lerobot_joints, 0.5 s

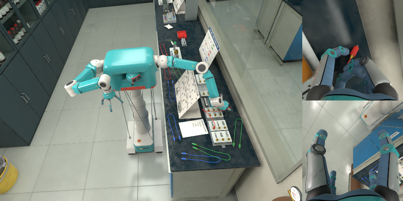R joints 89 43 -52 103 102 -110 -8, 401 -120 1186, 0 0 -100, 0 100 0, 126, tips 0 -73 123, 72 0 123, 0 72 123, -72 0 123. L joints 50 86 -101 68 -114 58 137, 278 806 874, -24 64 -73, -42 61 67, 0, tips 0 -15 98, 19 0 123, 0 16 75, -20 0 123. Torso joints 514. Base. Camera 1345 229 2226, -67 -5 -74, 3 100 -8
{"right_j1.pos": 89.4, "right_j2.pos": 42.9, "right_j3.pos": -51.8, "right_j4.pos": 103.3, "right_j5.pos": 102.0, "right_j6.pos": -109.8, "right_j7.pos": -8.2, "right_grip.pos": 100, "right_thumb_x.pos": 0.0, "right_thumb_y.pos": -72.6, "right_thumb_z.pos": 123.2, "right_index_x.pos": 72.4, "right_index_y.pos": 0.0, "right_index_z.pos": 123.3, "right_middle_x.pos": 0.0, "right_middle_y.pos": 72.4, "right_middle_z.pos": 123.3, "right_ring_x.pos": -72.4, "right_ring_y.pos": 0.0, "right_ring_z.pos": 123.3, "left_j1.pos": 50.4, "left_j2.pos": 85.7, "left_j3.pos": -100.8, "left_j4.pos": 68.5, "left_j5.pos": -113.6, "left_j6.pos": 58.1, "left_j7.pos": 137.0, "left_grip.pos": 0, "left_thumb_x.pos": 0.0, "left_thumb_y.pos": -15.3, "left_thumb_z.pos": 97.9, "left_index_x.pos": 19.3, "left_index_y.pos": 0.0, "left_index_z.pos": 123.2, "left_middle_x.pos": 0.0, "left_middle_y.pos": 15.8, "left_middle_z.pos": 75.0, "left_ring_x.pos": -19.6, "left_ring_y.pos": 0.0, "left_ring_z.pos": 123.5, "t1.pos": 514.5, "forward.pos": 0.0, "left.pos": 0.0, "turn_left.pos": 0.0}

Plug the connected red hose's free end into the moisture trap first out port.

{"right_j1.pos": 89.4, "right_j2.pos": 42.9, "right_j3.pos": -51.8, "right_j4.pos": 103.3, "right_j5.pos": 102.0, "right_j6.pos": -109.8, "right_j7.pos": -8.2, "right_grip.pos": 100, "right_thumb_x.pos": 0.0, "right_thumb_y.pos": -72.5, "right_thumb_z.pos": 123.2, "right_index_x.pos": 72.3, "right_index_y.pos": 0.0, "right_index_z.pos": 123.3, "right_middle_x.pos": 0.0, "right_middle_y.pos": 72.3, "right_middle_z.pos": 123.3, "right_ring_x.pos": -72.3, "right_ring_y.pos": 0.0, "right_ring_z.pos": 123.3, "left_j1.pos": 48.6, "left_j2.pos": 85.0, "left_j3.pos": -99.0, "left_j4.pos": 63.7, "left_j5.pos": -106.4, "left_j6.pos": 54.0, "left_j7.pos": 130.4, "left_grip.pos": 0, "left_thumb_x.pos": 0.0, "left_thumb_y.pos": -23.3, "left_thumb_z.pos": 85.2, "left_index_x.pos": 19.3, "left_index_y.pos": 0.0, "left_index_z.pos": 123.9, "left_middle_x.pos": 0.0, "left_middle_y.pos": 17.5, "left_middle_z.pos": 78.9, "left_ring_x.pos": -19.3, "left_ring_y.pos": 0.0, "left_ring_z.pos": 123.4, "t1.pos": 514.5, "forward.pos": 0.0, "left.pos": 0.0, "turn_left.pos": 0.0}
